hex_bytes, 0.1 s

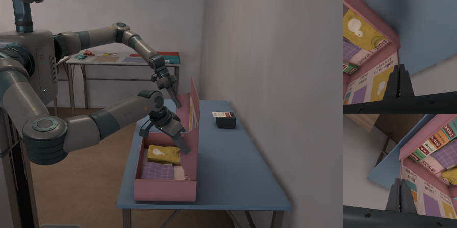R 64 508 1005, 48 82 32, -57 0 82, 3. L 57 509 1521, 48 82 -31, 55 0 84, 3. Base. Camera 752, 1 34 94, 100 -3 0

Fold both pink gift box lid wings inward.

8038267FF85D801882F798067D97FE7A57FF778F78800800800
